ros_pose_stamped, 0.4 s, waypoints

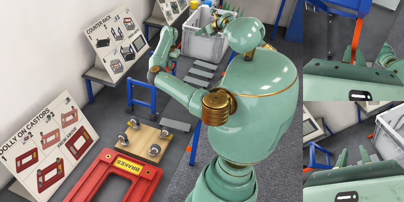R 532 -401 305, 82 0 -58, -1 -100 0, 36. L 517 -81 220, 3 -10 -99, -97 -25 0, 13. Base. Camera -228 993 1074, 48 -60 -64, -77 -63 1
right_pose: {position: {x: 0.5316, y: -0.4014, z: 0.3045}, orientation: {x: 0.889, y: -0.003, z: 0.459, w: 0.001}}
right_gripper: {position: 0.0356}
left_pose: {position: {x: 0.5169, y: -0.0806, z: 0.2200}, orientation: {x: 0.789, y: -0.613, z: 0.042, w: 0.032}}
left_gripper: {position: 0.0134}
base: {forward: 0.0000, left: 0.0000, turn_left: 0.000}

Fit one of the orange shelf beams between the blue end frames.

right_pose: {position: {x: 0.5315, y: -0.4013, z: 0.3047}, orientation: {x: 0.889, y: -0.004, z: 0.458, w: 0.001}}
left_pose: {position: {x: 0.5185, y: -0.0892, z: 0.2121}, orientation: {x: 0.790, y: -0.610, z: 0.044, w: 0.037}}
left_gripper: {position: 0.0001}
base: {forward: 0.0000, left: 0.0001, turn_left: 0.000}
